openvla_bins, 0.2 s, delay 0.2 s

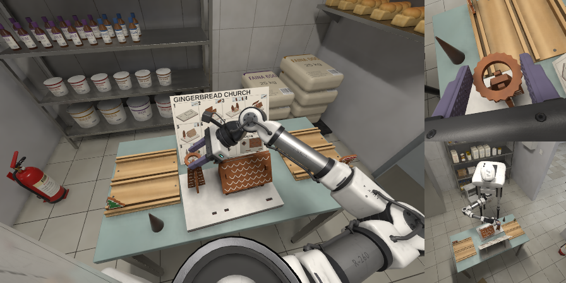R -62 51 555, -77 49 41, -9 -73 68, 56. Base. Head 19 47. Camera 639, 0 -68 -73

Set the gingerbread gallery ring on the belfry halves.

128 132 133 128 128 128 127 128 128 128 128 128
